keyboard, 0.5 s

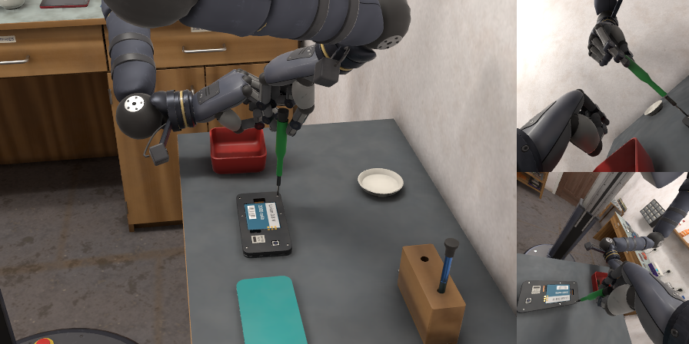R 34 474 825, -4 99 15, -87 -10 47, 0, tips 13 38 124, 17 62 125, 7 45 62, -10 43 56, -22 42 51. L 30 528 946, 86 49 16, -51 86 8, 0, tips 21 -44 81, 17 -48 124, 6 -44 74, -10 -40 66, -23 -38 60. Base. Camera 1489, 0 56 83, 100 1 0

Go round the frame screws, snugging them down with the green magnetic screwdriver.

R> a1 r1 s1 e7 x1
